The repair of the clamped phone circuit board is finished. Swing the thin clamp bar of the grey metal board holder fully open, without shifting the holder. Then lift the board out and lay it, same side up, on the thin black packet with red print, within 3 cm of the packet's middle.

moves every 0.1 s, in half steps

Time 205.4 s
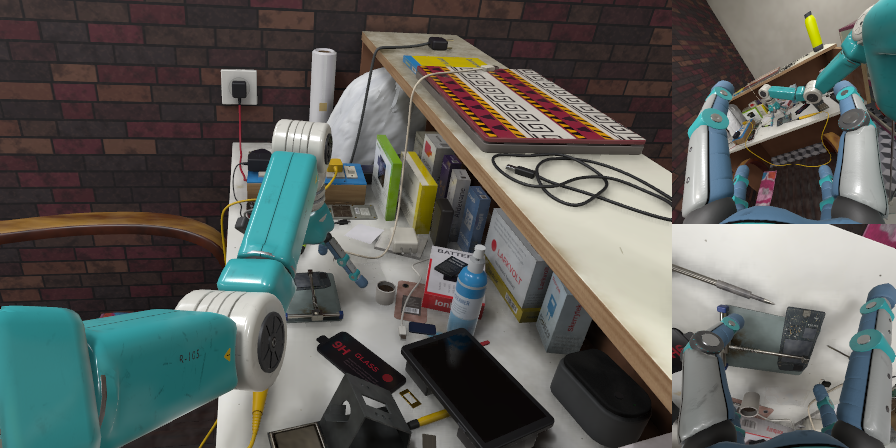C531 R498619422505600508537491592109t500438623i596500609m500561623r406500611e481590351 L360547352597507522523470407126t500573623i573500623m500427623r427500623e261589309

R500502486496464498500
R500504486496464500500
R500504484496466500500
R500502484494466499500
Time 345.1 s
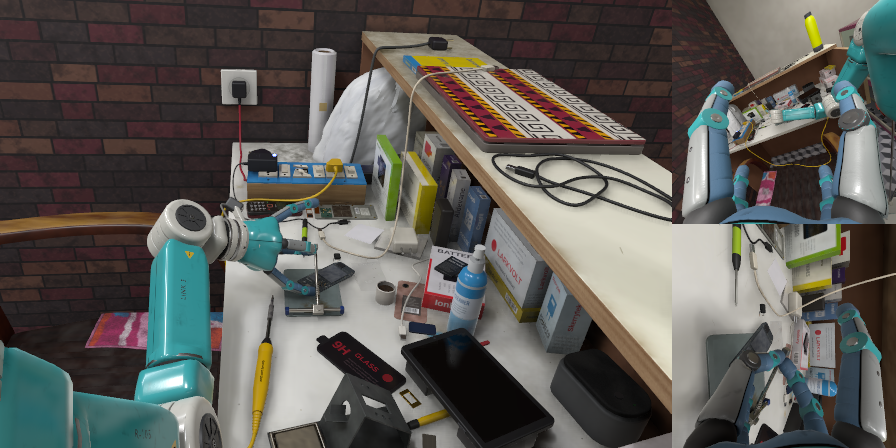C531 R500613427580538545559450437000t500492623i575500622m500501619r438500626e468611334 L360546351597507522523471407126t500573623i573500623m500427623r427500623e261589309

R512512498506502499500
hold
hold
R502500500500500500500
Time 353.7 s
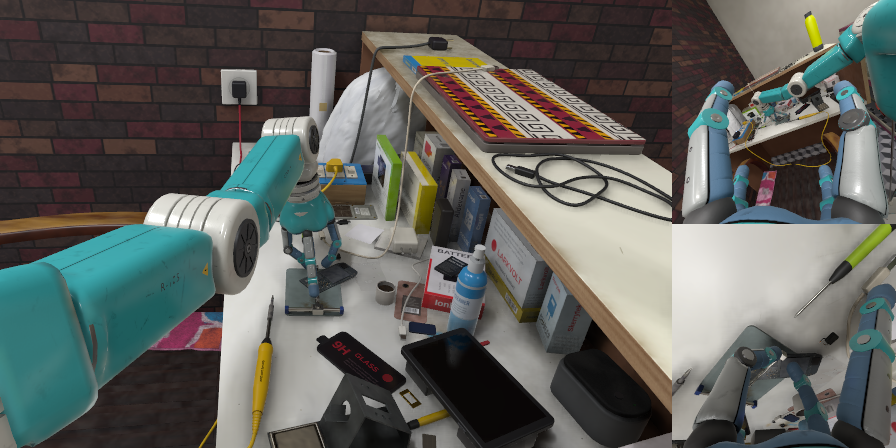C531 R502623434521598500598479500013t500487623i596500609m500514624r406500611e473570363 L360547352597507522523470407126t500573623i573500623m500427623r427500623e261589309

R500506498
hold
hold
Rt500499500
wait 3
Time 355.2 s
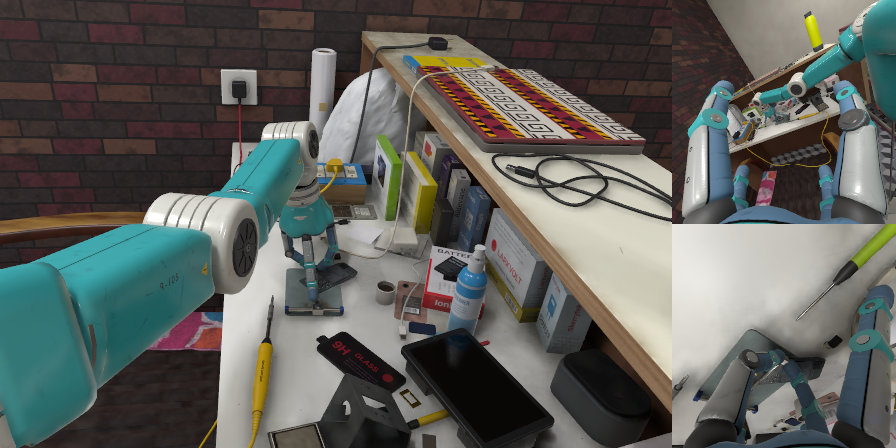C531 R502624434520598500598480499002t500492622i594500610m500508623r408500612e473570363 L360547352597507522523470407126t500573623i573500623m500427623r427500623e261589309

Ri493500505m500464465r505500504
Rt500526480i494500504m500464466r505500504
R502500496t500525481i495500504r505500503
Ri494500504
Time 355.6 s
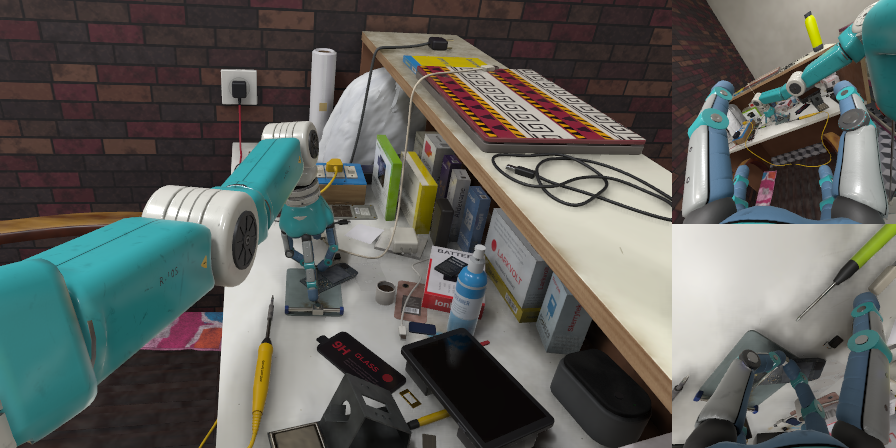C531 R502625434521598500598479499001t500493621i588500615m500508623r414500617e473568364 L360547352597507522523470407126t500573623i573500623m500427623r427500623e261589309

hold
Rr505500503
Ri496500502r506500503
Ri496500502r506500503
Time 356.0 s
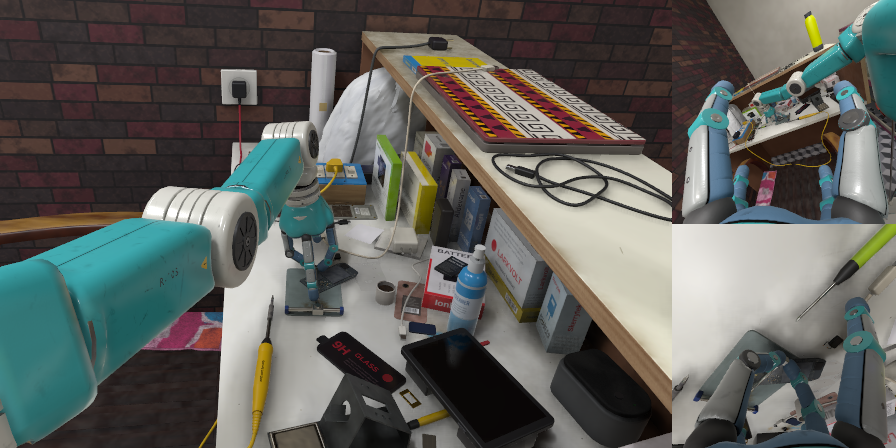C531 R502625434521598500598479499001t500493622i582500619m500508623r419500619e473569364 L360547352597507522523470407126t500573623i573500623m500427623r427500623e261589309

Ri496500502r505500502
Ri496500502r505500502
hold
R500500498500498498500t500524481i497500501m500464465
R498500498500496498500
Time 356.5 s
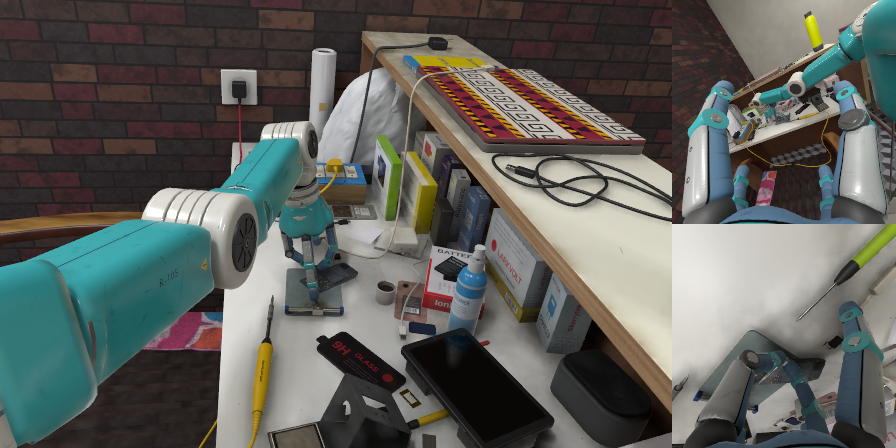C531 R502625434521598500598479500001t500494621i577500621m500508623r422500620e473569364 L360547352597507522523470407126t500573623i573500623m500427623r427500623e261589309

R496500498498496498500
R494502497498496498500
R492500497500494498500
R492502497500494496500
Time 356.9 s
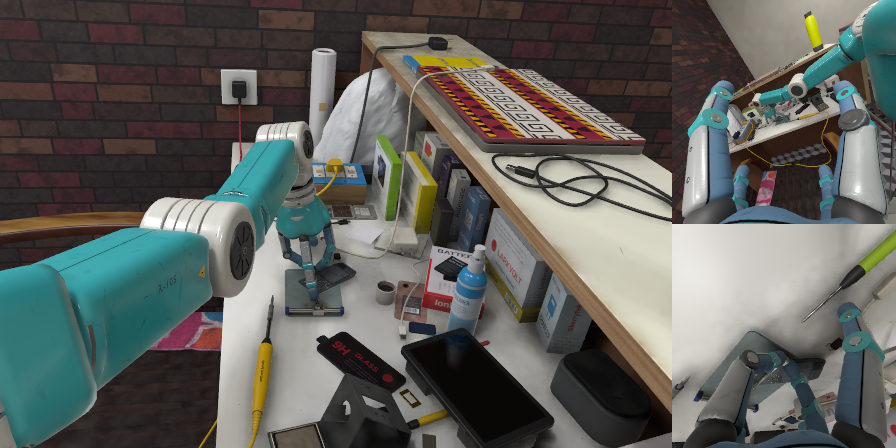C531 R501625434523597500597477503001t500494621i576500621m500508623r422500620e473571363 L360547352597507522523470407126t500573623i573500623m500427623r427500623e261589309

R494502497499496494500
R494502499499498490500
R494504499499498488500
R496504500499498488500
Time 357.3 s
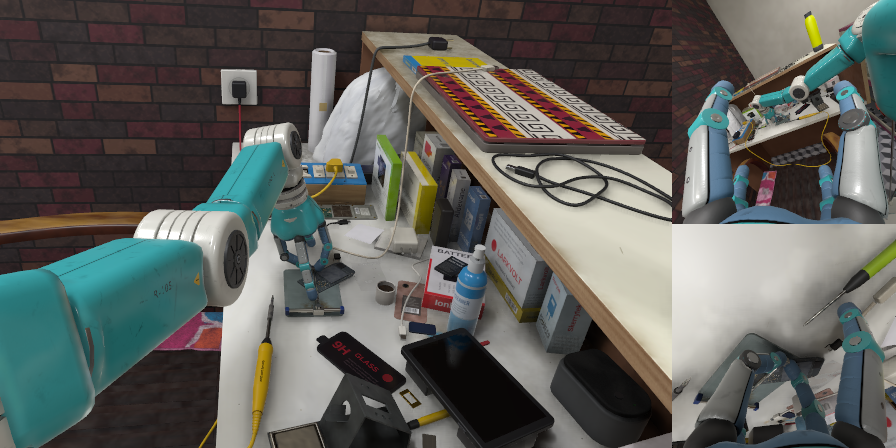C531 R500625434530595500595470505001t500495621i576500621m500509623r423500621e471574363 L360547351597507522523470407126t500573623i573500623m500427623r427500623e261589309

R496504500500498486500t500522483i499500501m500462464
R496504500500498486500
R496506498500498486500
R498508498502500484500
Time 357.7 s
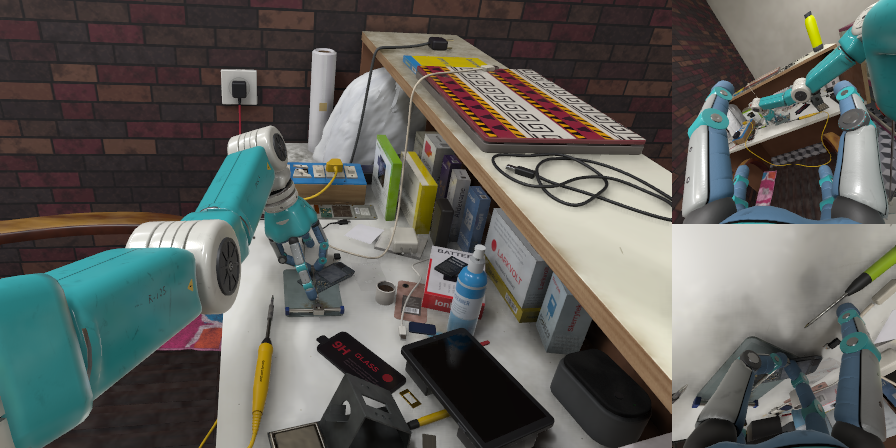C531 R500625434540592500591460505001t500496620i575500622m500510624r423500621e469577362 L360547351597507522523470407126t500573623i573500623m500427623r427500623e261589309

R498508498502500482500t500520485m500461462
R498510498500500482500
R496512498500500484500
R496512498502500484500t500518487m500460461
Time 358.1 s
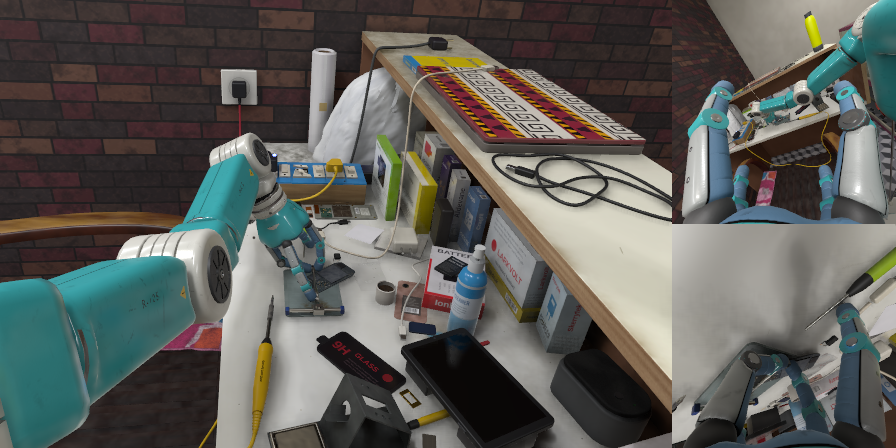C531 R500626434552586501586448504000t500497619i575500622m500511624r423500621e467580361 L360547351597507522523471407126t500573623i573500623m500427623r427500623e261589309

R496512498502500484500
R496512498500500484500
R498510498499500490500t500515490m500459459
hold
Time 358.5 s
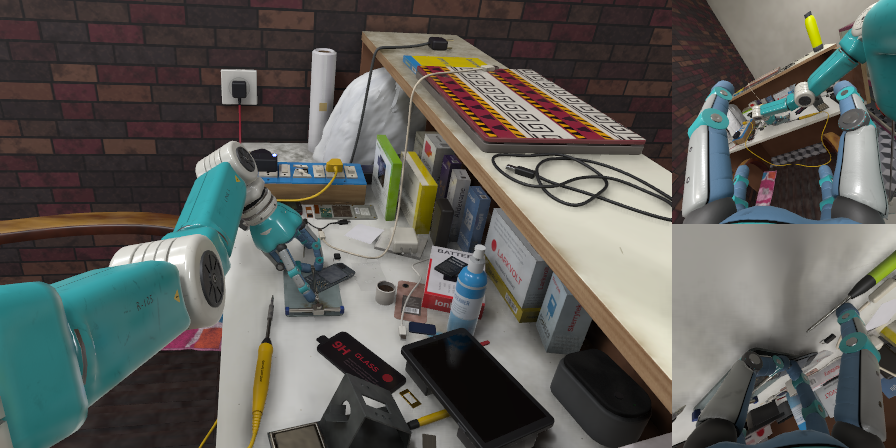C531 R499626434559580502580441504000t500499618i575500622m500512625r424500621e465582360 L360547351597507522523470407126t500573623i573500623m500427623r427500623e261589309

Rt500513491m500458457
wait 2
R500510496504500497500t500512492m500458456
R501512494509500495500
R501514494511500493500
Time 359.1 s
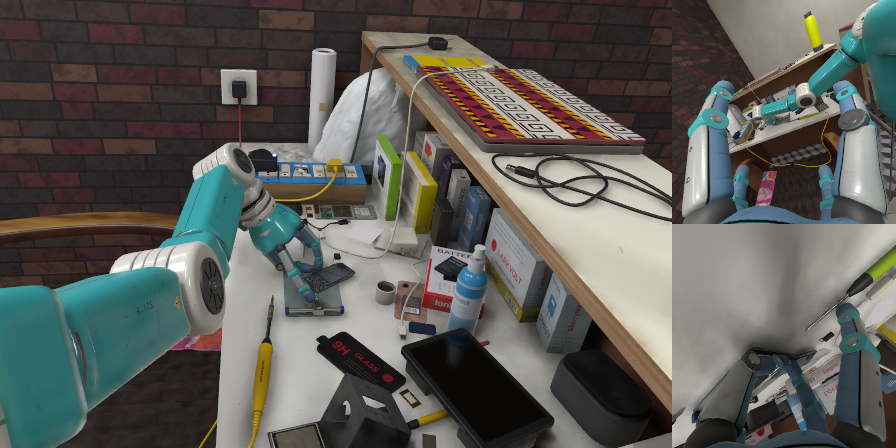C531 R500626434561579504579439503000t500498619i575500622m500511625r423500621e465584359 L360547351597507522523471407126t500573623i573500623m500427623r427500623e261589309

R503516494511500493500
R503520494513500494500t500520483m500460461
R503522494515500494500
R503530492515500496500m500466469
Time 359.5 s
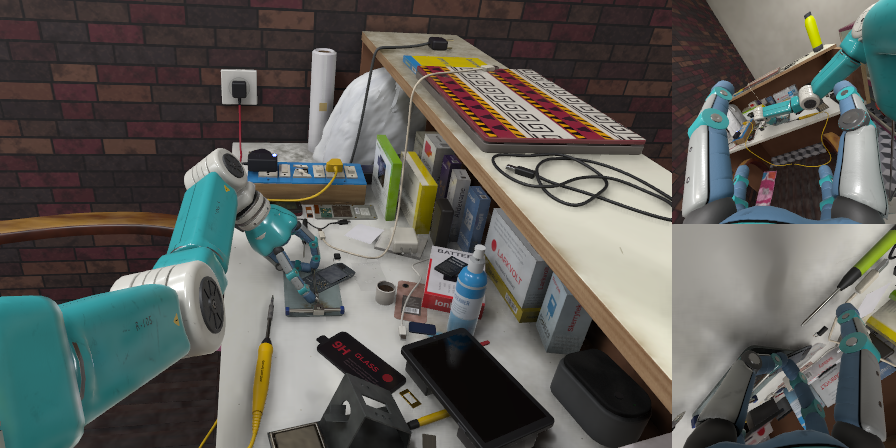C531 R500625434567574509574433499000t500496621i575500622m500506621r422500620e466588357 L360547351597507522523471407126t500573623i573500623m500427623r427500623e261589309

R505534493518502498500m500466467
R505538491524502499500
R505542489526502499500
R505546491524502501500t500523481r501500501
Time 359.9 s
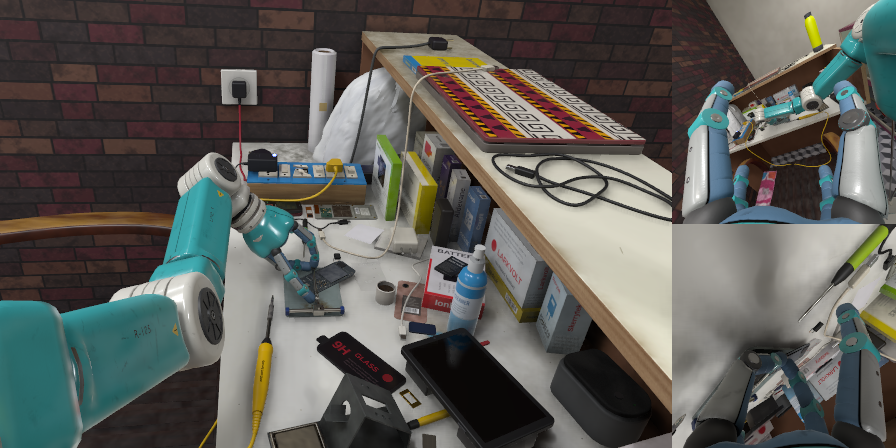C531 R500624433570570512571430495000t500495621i575500622m500505622r422500620e466590355 L360547351597507522523471407126t500573623i573500623m500427623r427500623e261589309

R507548491522500505500
hold
R507548491
R507548491522502503500
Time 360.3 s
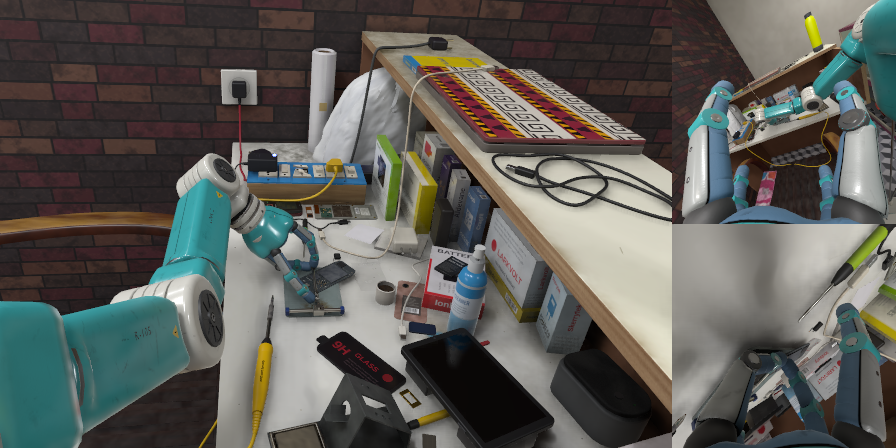C531 R500624433570570512571430496000t500495621i575500622m500505622r422500620e466591355 L360547351597507522523471407126t500573623i573500623m500427623r427500623e261590309

R505546491525504497500
R505544493525504491500
R505542493526504487500
R505542493528504485500
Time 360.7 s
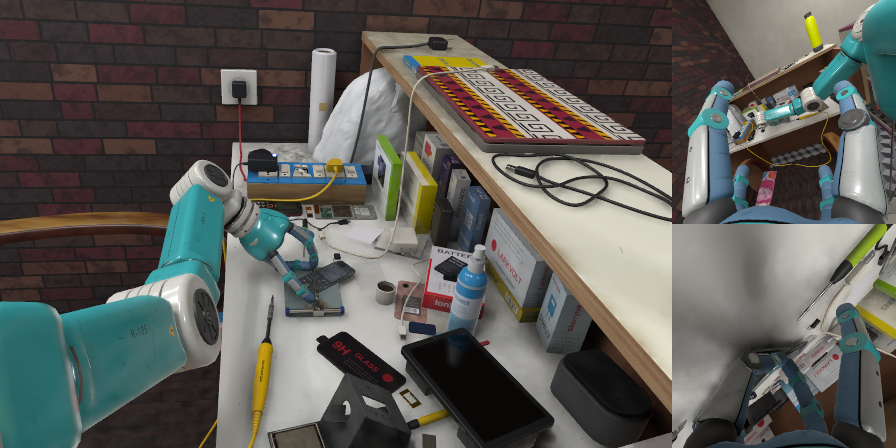C531 R500624433576563512564424493000t500495621i575500622m500505622r422500620e465591355 L360547351597507522523471407126t500573623i573500623m500427623r427500623e261589309

R505540495528504487500
R505538495528504487500
R505536495530506488500
R504536497530504488500
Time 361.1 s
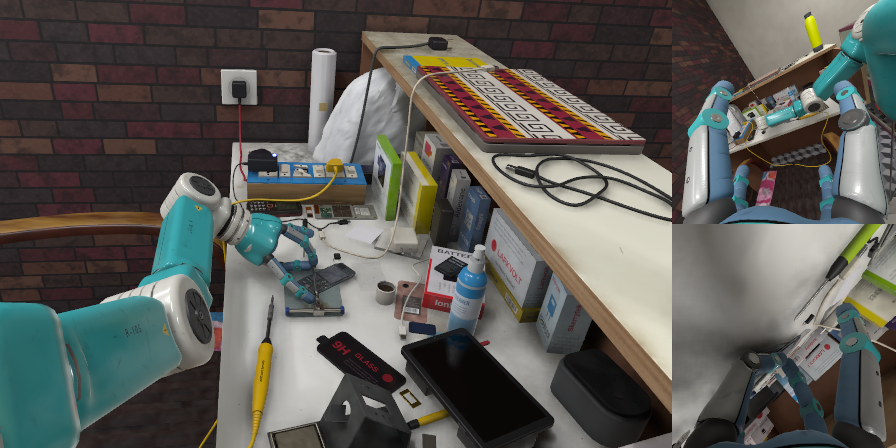C531 R499623433584553512554417489000t500495621i575500622m500505622r421500620e463591355 L360547351597507522523471407126t500573623i573500623m500427623r427500623e261589309

R504536497529504492500
R504536497529504495500
R504536499529502497500
R504536499528502499500
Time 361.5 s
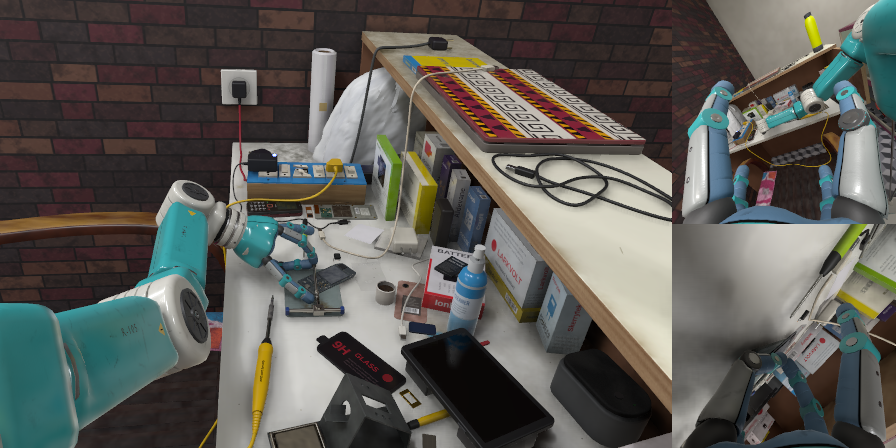C531 R499623433587547513549414485000t500495621i575500622m500505622r421500619e462592355 L360546351597507522523471407126t500573623i573500623m500427623r427500623e261589309

R504536499528502499500
R504536500530502500500
R504536500530502500500
R504536500532502500500
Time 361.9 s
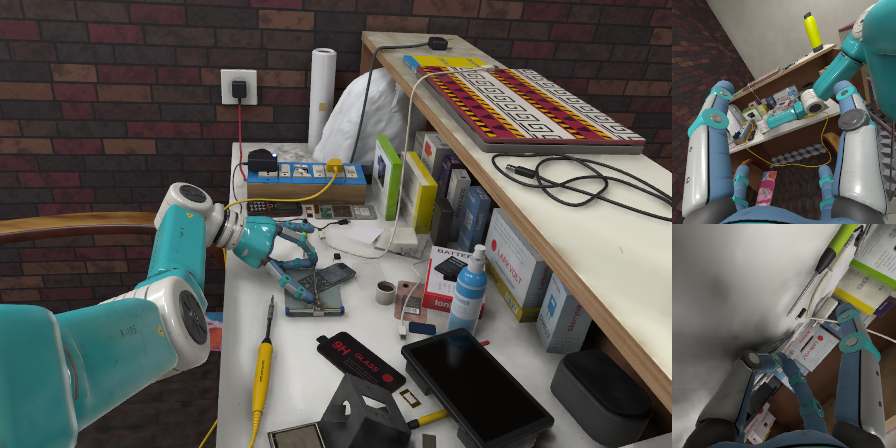C531 R499622433588545514547413483000t500495621i575500622m500505622r421500619e462592355 L360546351597507522523471407126t500573623i573500623m500427623r427500623e261589309

R504536502532502500500
R504536502534502502500
R504536502536502504500
R502536502536502504500
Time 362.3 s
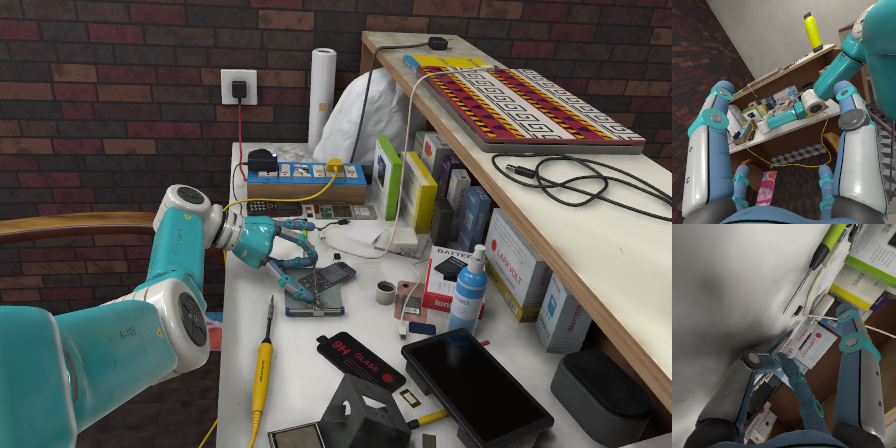C531 R500621433589543515545413479000t500495621i575500622m500505622r421500619e462593354 L360546350597507522523471407126t500573623i573500623m500427623r427500623e261589309

R501536504536502504500
R501538504536502504500
R501538504
R501540504533502506500
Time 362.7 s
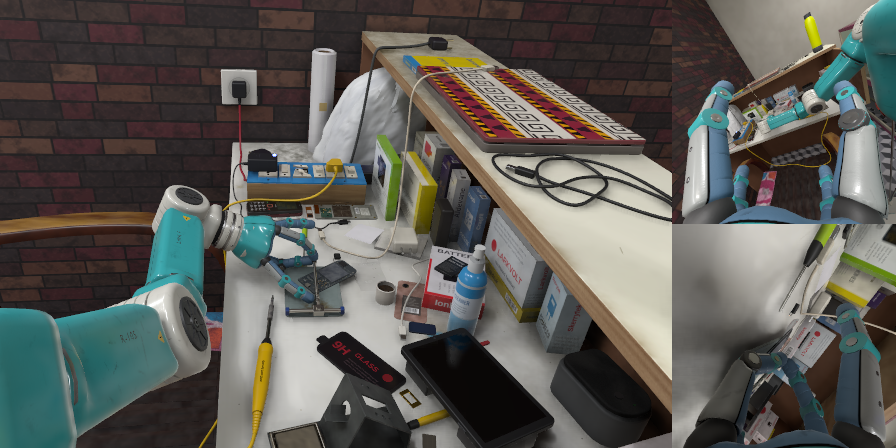C531 R500621433590542516544413477000t500495621i575500622m500505622r421500619e462593354 L360546350597507522523471407126t500573623i573500623m500427623r427500623e261589309

hold
hold
R503538504535502506500
R503536504537502509500
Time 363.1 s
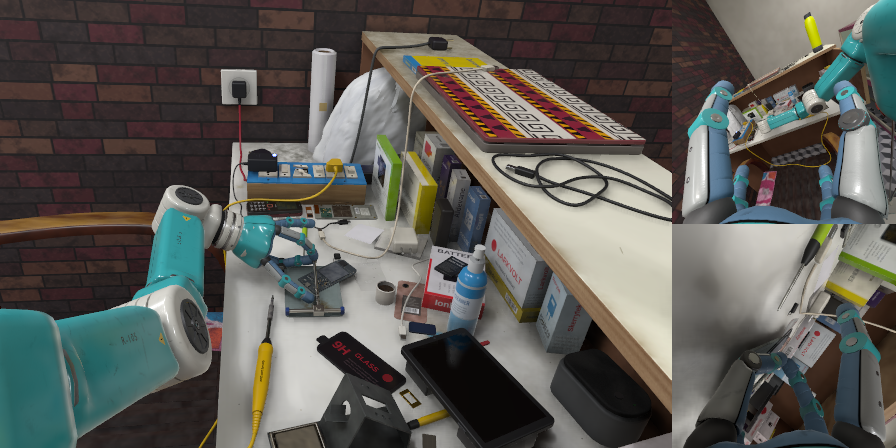C531 R500620433589542516544414475000t500495621i575500622m500505622r421500619e463594353 L360546350597507522523471407126t500573623i573500623m500427623r427500623e261589309

R503536504539502509500
R503536504539500509500
R503536504539500509500
R504536502539502509500
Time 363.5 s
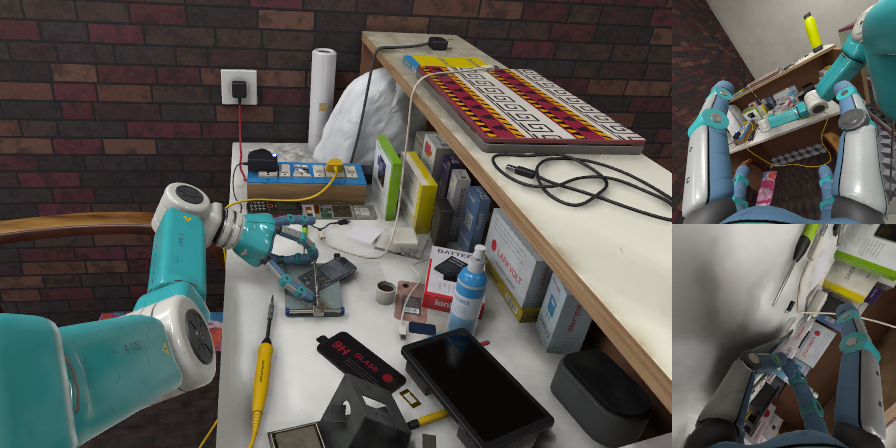C531 R500619432589543518546416472000t500495621i575500622m500505622r421500619e464596352 L360546350597507522523471407126t500573623i573500623m500427623r427500623e261589309

R504538502539500509500
R504538502539500509500
R504538502539500509500e516528472
R504538502539500509500e516528472
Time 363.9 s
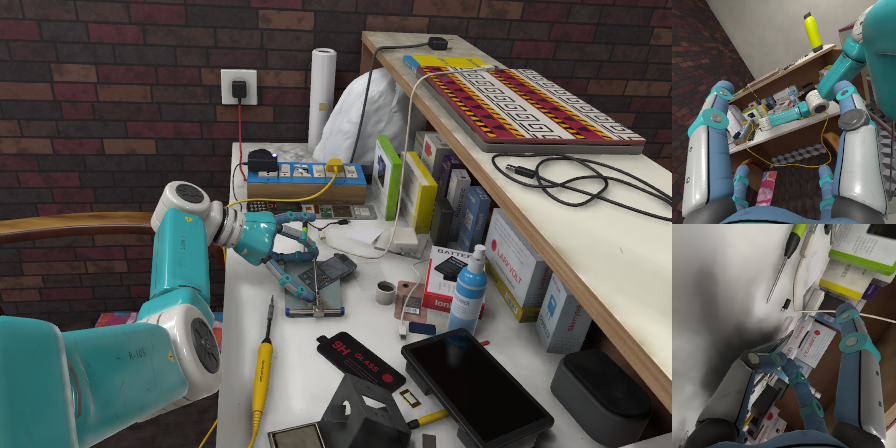C531 R500618432588543521548418468000t500495621i575500622m500505622r421500619e466597350 L360546350597507522523471407126t500573623i573500623m500427623r427500623e261589309

R506538503537500509500e512532471
R506540503537500509500e510532471
Re507530473
hold
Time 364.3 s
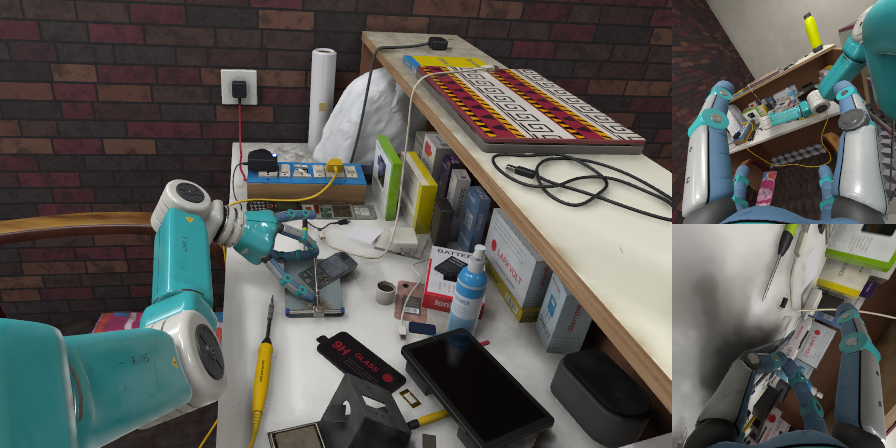C531 R500617431587544522549420466000t500495621i575500622m500505622r421500619e467598349 L360546350597507522523471407126t500573623i573500623m500427623r427500623e261589309

hold
hold
R503544506532502504500
R503546508530502504500
R503546510530502502500
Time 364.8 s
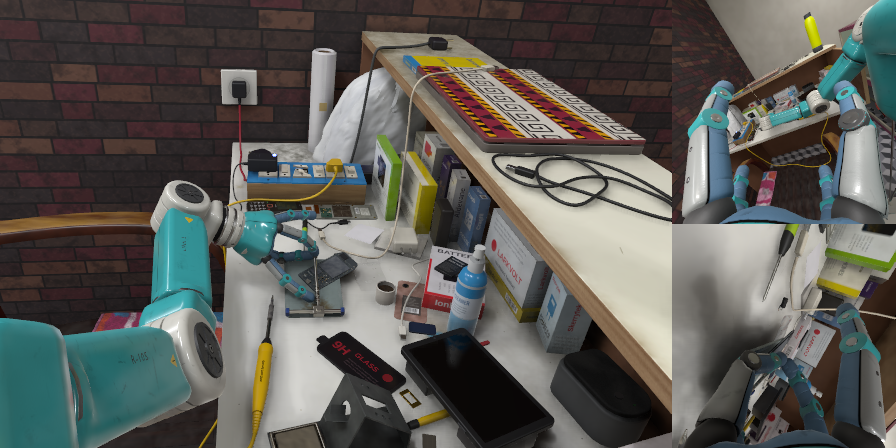C531 R500617431588543522548419466000t500495621i575500622m500505622r421500619e467598349 L360546350597507522523471407126t500573623i573500623m500427623r427500623e261589309

R501546510530504502500
R501546510528502501500
R501546510528502503500
R501546510530502504500
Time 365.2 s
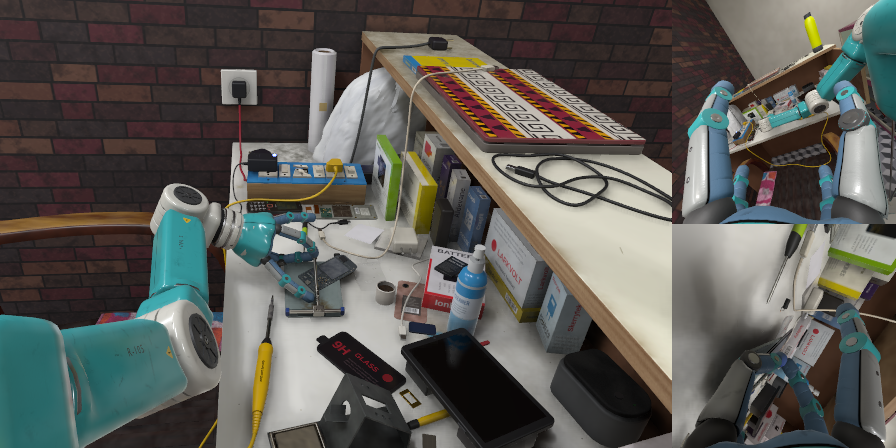C531 R500618432589541519545416469000t500495621i575500622m500505622r421500619e465596351 L360546350597507522523471407126t500573623i573500623m500427623r427500623e261589309

R501546510530502502500
R501546510530502504500
R501546510530502504500
hold
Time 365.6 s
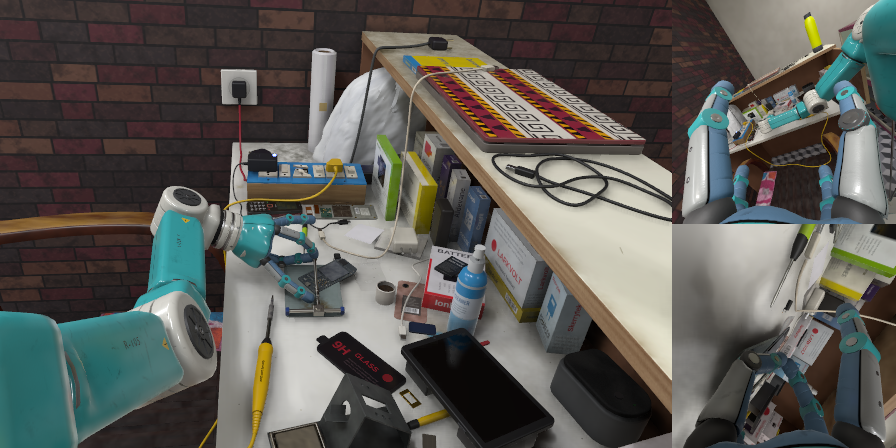C531 R500619432590539518543415471000t500495621i575500622m500505623r420500619e464595352 L360546350597507522523471407126t500573623i573500623m500427623r427500623e261589309

R501542506532502506500
hold
R501540506
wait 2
R501538504533502508500
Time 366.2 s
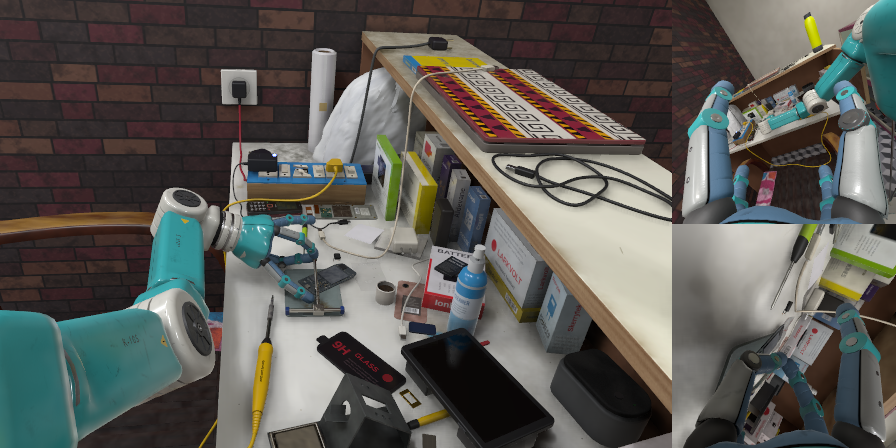C531 R500619433591539518542414470000t500495621i575500622m500505623r420500619e463595353 L360546350597507522523471407126t500573623i573500623m500427623r427500623e261589309

R502536502535502510500
R502536502537500511500
R502536502535500510500
R502536502535502510500
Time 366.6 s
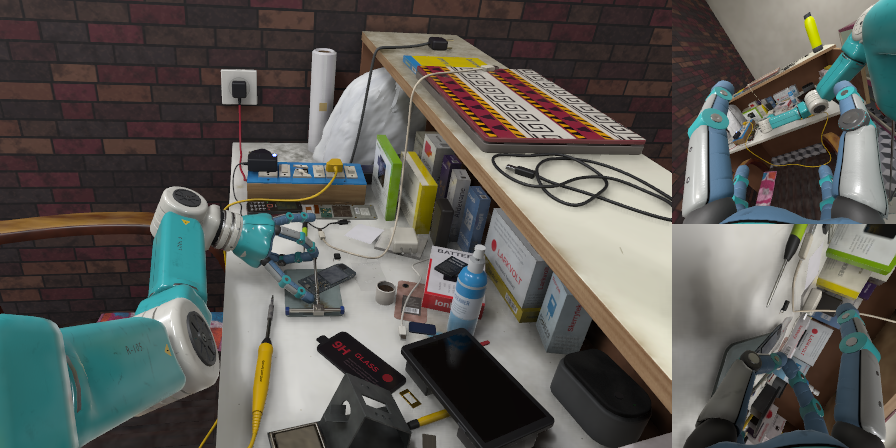C531 R500618432590540520544417467000t500495621i575500622m500505622r420500619e465596351 L360546350597507522523471407126t500573623i573500623m500427623r427500623e261589309

R502536500535502510500
R502534500535500510500
R502534500535500512500
R502534500533500510500
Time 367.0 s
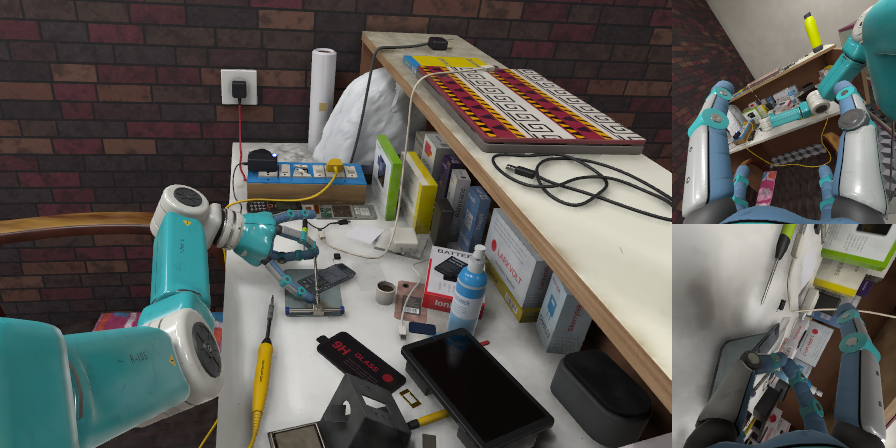C531 R500617432588541523547420463000t500495621i575500622m500505622r419500619e466598349 L360546351597507522523471407126t500573623i573500623m500427623r427500623e261589309

R500536500531500510500
R500536500531502510500
R502534500531502510500
R500534500529500510500
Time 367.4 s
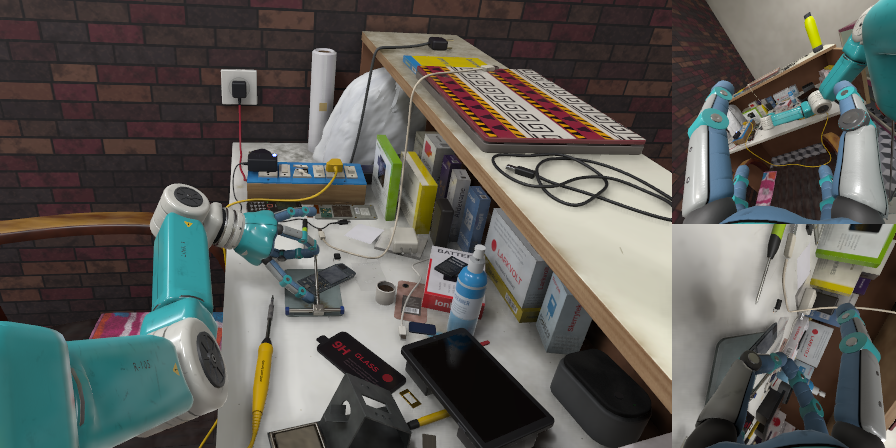C531 R500616432587541526548422459000t500495621i575500622m500505622r419500619e467600347 L360546351597507522523471407126t500573623i573500623m500427623r427500623e261589309

R500534500527500509500
R502534500527502509500
R502532500527502509500
R500532500527500509500
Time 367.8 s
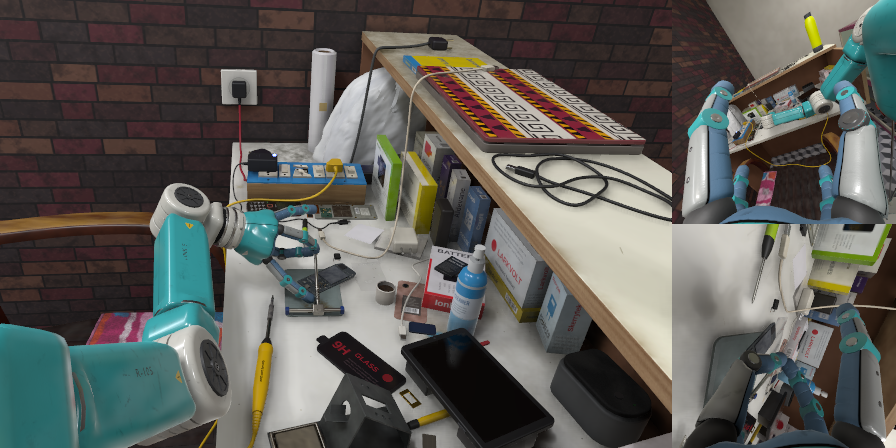C531 R500616431587541528550425457000t500495621i575500622m500505622r419500618e468601346 L360546351597507522523471407126t500573623i573500623m500427623r427500623e261589309

R500530500
R500530500525502507500
R500530498
R500530500
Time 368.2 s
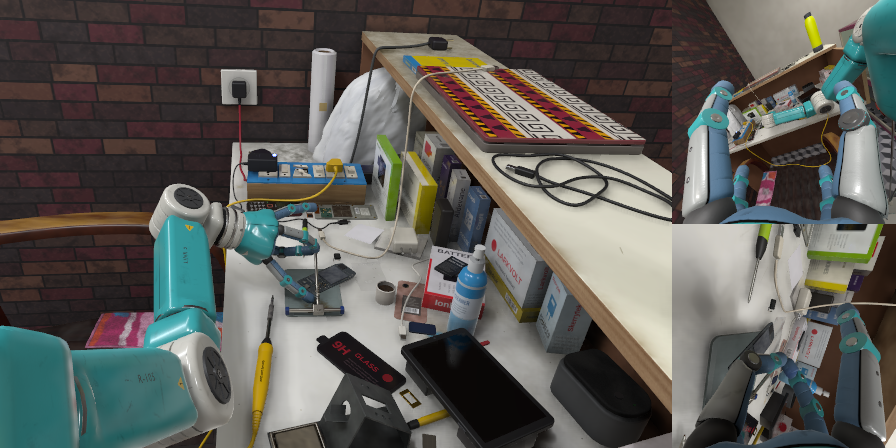C531 R500615431586541530550427454000t500495621i575500622m500505622r419500618e469602345 L360546351597507522523471407126t500573623i573500623m500427623r427500623e261589309

R502532500519500508500
hold
hold
R502528500520502504500
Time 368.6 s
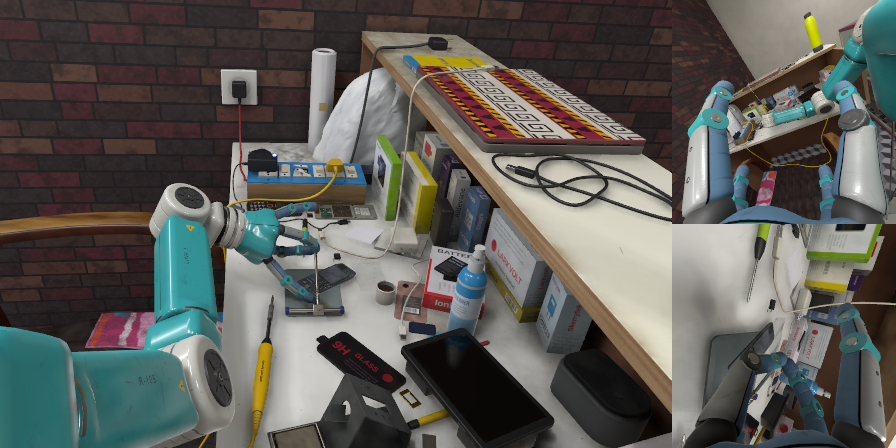C531 R500615431586541531551428454000t500495621i575500622m500505622r419500619e469602345 L360546351597507522523471407126t500573623i573500623m500427623r427500623e261589309

R502524500
R502520500520502504500
R502518500522502505500
R502514498522502505500
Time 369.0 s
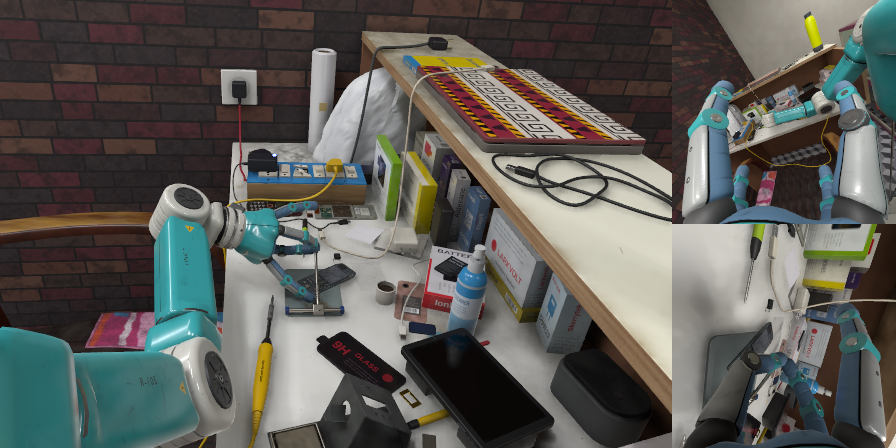C531 R500614431586540531551429451000t500495621i575500622m500505622r419500619e469603344 L360546351597507522523471407126t500573623i573500623m500427623r427500623e261589309

R502512498522502503500
R502510498520502502500
R502508498520500502500
R502506498520500502500r503500502
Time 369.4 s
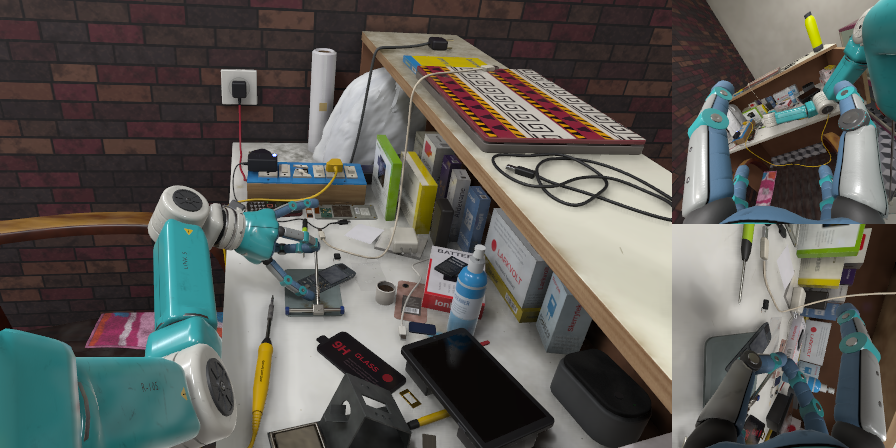C531 R500613430586539533551433446000t500495621i575500622m500505622r422500620e470604343 L360546351597507522523471407126t500573623i573500623m500427623r427500623e261589309

R502506498518502502500
R502504498516502502500
R502502496516502500500
R502502496516502500500
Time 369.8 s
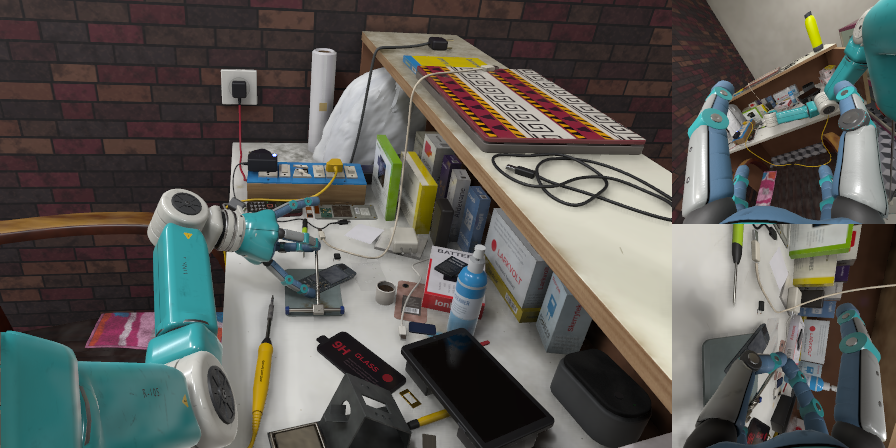C531 R501613430586536535550437440000t500495621i575500622m500505622r426500623e470605341 L360546351597507522523471407126t500573623i573500623m500427623r427500623e261589309

R502502496514500502500
R500502496514500502500
R500500496514502502500
R500500496516502502500
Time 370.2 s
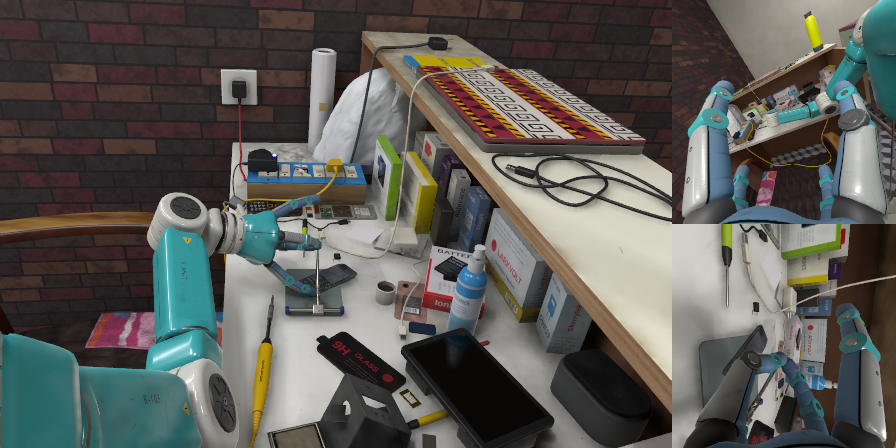C531 R501612429587534537550442436000t500495621i575500622m500505622r427500623e471606340 L360546351597507522523471407126t500573623i573500623m500427623r427500623e261589309

R500500496516502502500
R501500494514502502500
R500500496514502502500
hold
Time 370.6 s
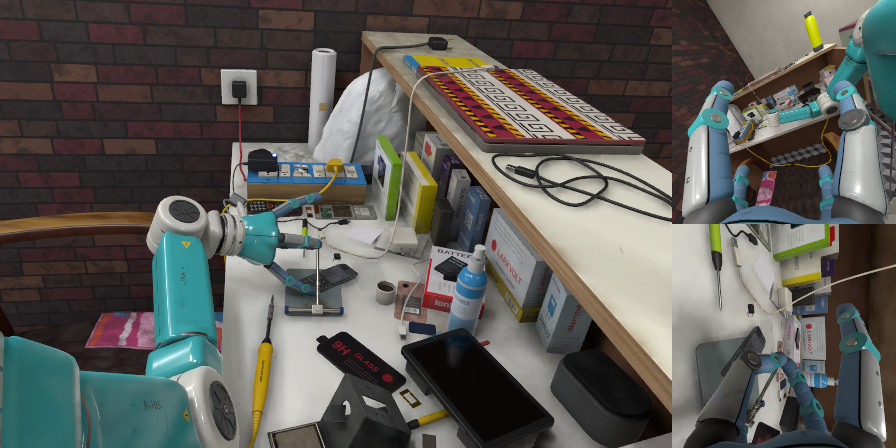C531 R501611429587531538550447431000t500495621i575500622m500505622r428500623e471607339 L360547351597507522523470407126t500573623i573500623m500427623r427500623e261589309

R500502498
hold
hold
R500502496506502501500t500513491m500480485r498500499
R500504496508504501500t500501500m500499500r499500500
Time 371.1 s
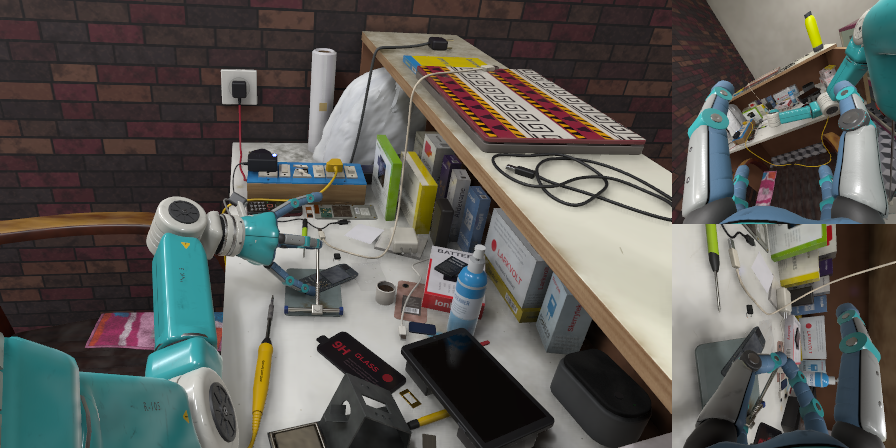C531 R501611428587531538549449430000t500495621i575500622m500505622r428500623e471607338 L360547351597507522523470407126t500573623i573500623m500427623r427500623e261589309

R500504496510504499500t500499500m500501500r499500500
R500502496510504499500t500501500m500499500r499500500
R502502496508504501500t500502499m500499500r497500499
R502502496508504501500r497500499
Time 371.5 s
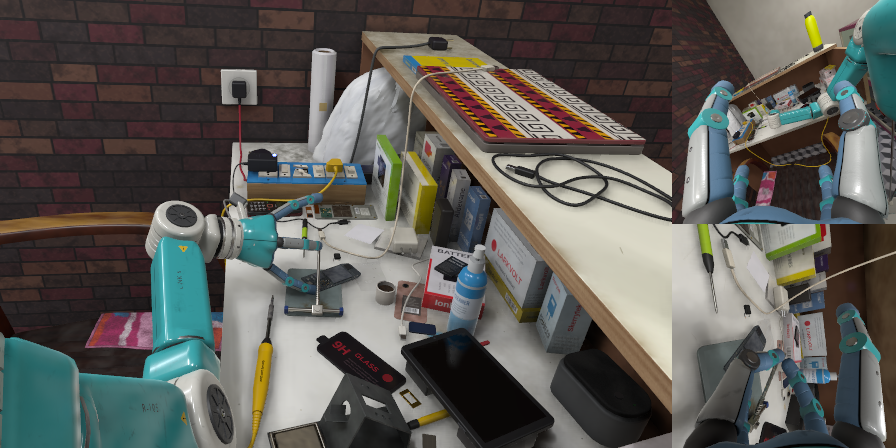C531 R501611428588529537547452426001t500491623i575500622m500505623r432500625e470608338 L360547351597507522523470407126t500573623i573500623m500427623r427500623e261589309

R502500496506504501500t500504498
Rt500505497
Rt500506496
Rt500506496r495500498
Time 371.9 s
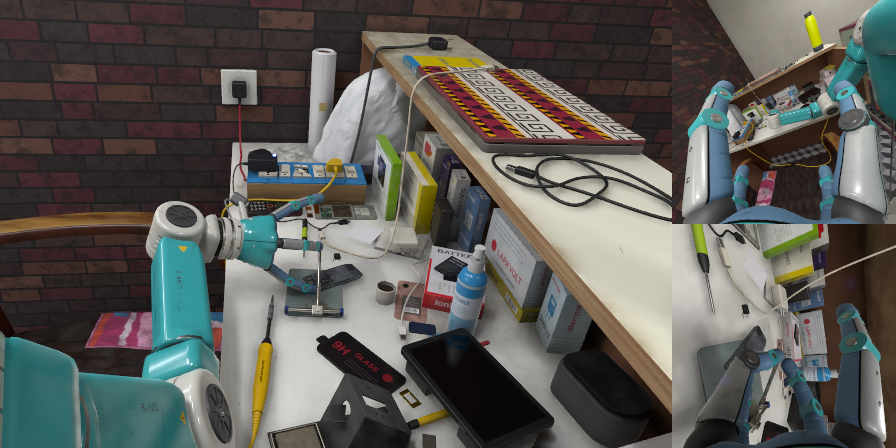C531 R501611428589528536546453424000t500491623i575500622m500505623r433500625e470608338 L360547351597507522523470407126t500573623i573500623m500427623r427500623e261589309

Rt500507496r494500498
Rt500507496m500500499r494500497
Rr493500497
Rt500507495m500500499r492500497
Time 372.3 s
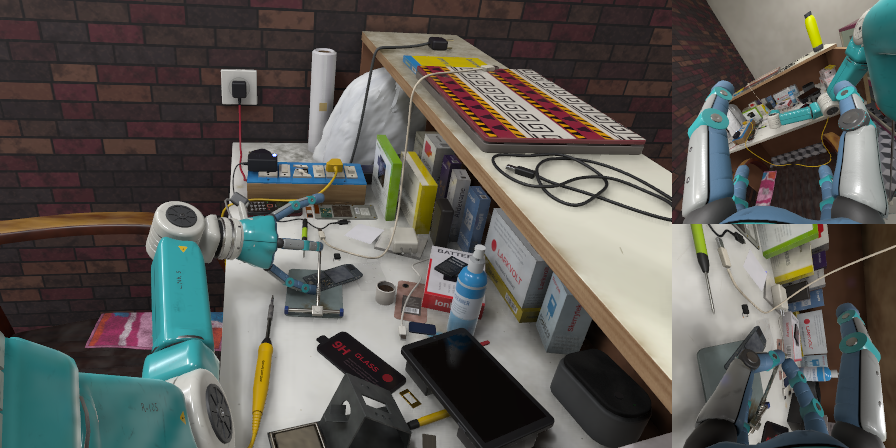C531 R501611428589528536546453424000t500492622i575500622m500506623r433500625e470608338 L360547351597507522523470407126t500573623i573500623m500427623r427500623e261589309

Rt500508495r490500496
Rr490500496
Rr489500495
Rm500498499r488500495
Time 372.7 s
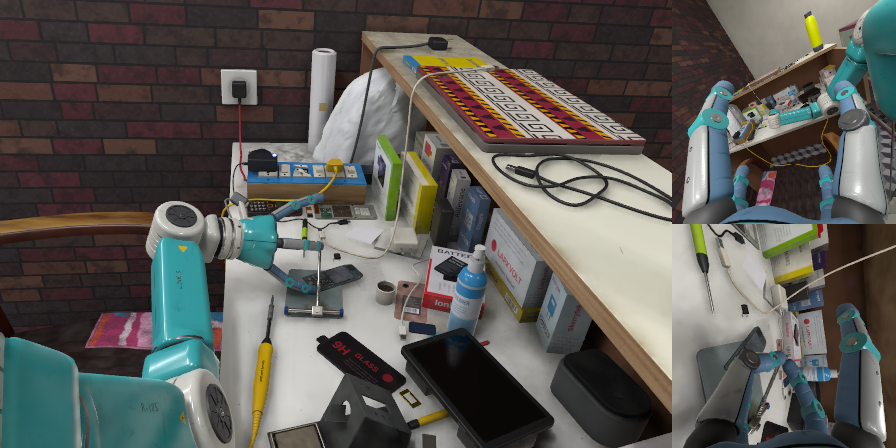C531 R501611428589528536546453424000t500494621i575500622m500507623r432500625e470608338 L360547351597507522523470407126t500573623i573500623m500427623r427500623e261589309

Rt500505496m500500499r488500494
R500502498506502501500r487500494
R500502496510504501500t500504496m500500499
R501502494510504501500t500504497r486500494
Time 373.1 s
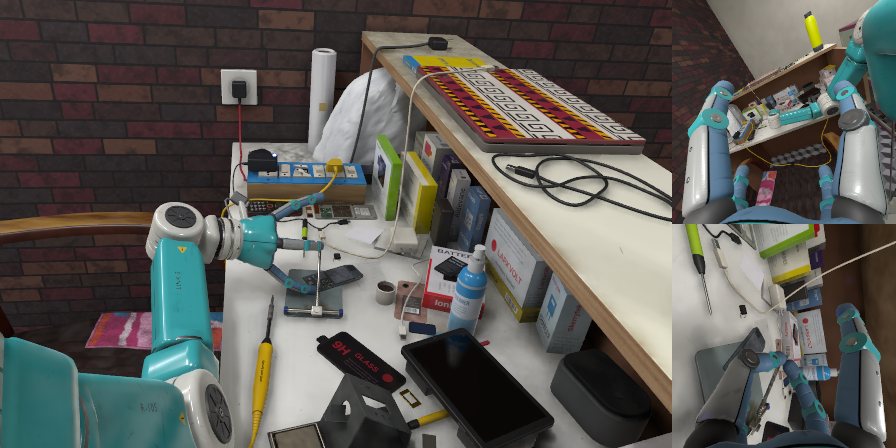C531 R502611427589526536545455422001t500493621i575500622m500508622r431500624e470608338 L360547351597507522523471407126t500573623i573500623m500427623r427500623e261589309

R501504494510506501500t500504497
R501504494512506503500t500504497r486500494
R501504494512506503500m500501501
R501506494512506503500r486500494
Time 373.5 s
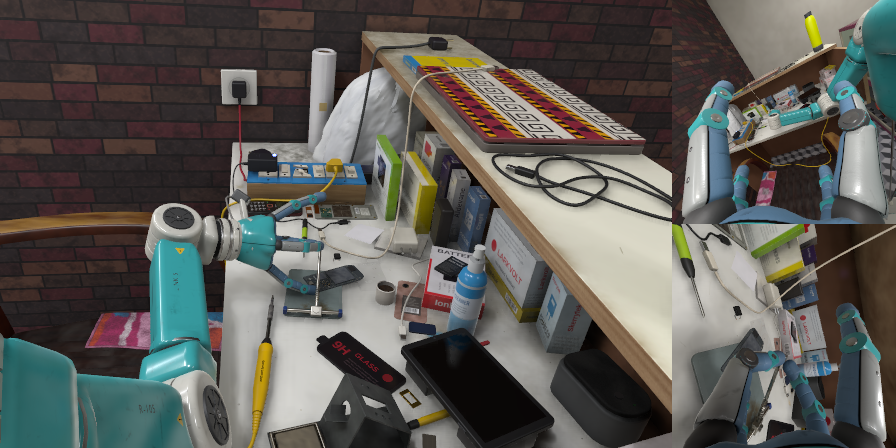C531 R502610426591524534542461418002t500492620i575500622m500508622r430500624e469608338 L360547351597507522523471407126t500573623i573500623m500427623r427500623e261589309

R501508494512506503500t500504498r487500494
hold
R500508498r485500494
Rr484500493
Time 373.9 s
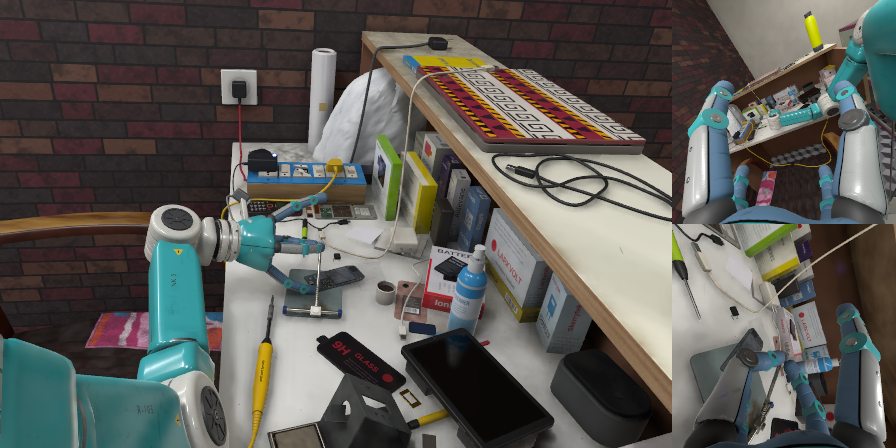C531 R502610426591523533540464416003t500492621i575500622m500509623r431500624e469608338 L360547351597507522523471407126t500573623i573500623m500427623r427500623e261589309

Rm500499500
hold
Rr482500490
hold
Rm500499499r481500489
